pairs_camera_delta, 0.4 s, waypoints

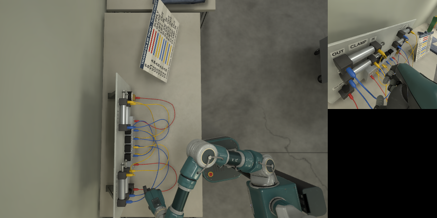R -79 427 970, -25 26 93, -36 -92 16, 17, tips 18 24 106, 17 70 108, 6 44 74, -10 40 66, -22 39 59. Camera 1320, 0 -7 -100

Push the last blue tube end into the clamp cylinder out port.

position x=+51 y=-37 z=+37 rotation rx=+4.2 ry=-1.4 rz=-14.8 grip=+1 thumb thumb_x=+0 thumb_y=+0 thumb_z=+0 index index_x=+0 index_y=+0 index_z=+0 middle middle_x=+0 middle_y=+0 middle_z=+0 ring ring_x=+0 ring_y=+0 ring_z=+0 little little_x=+0 little_y=+0 little_z=+0
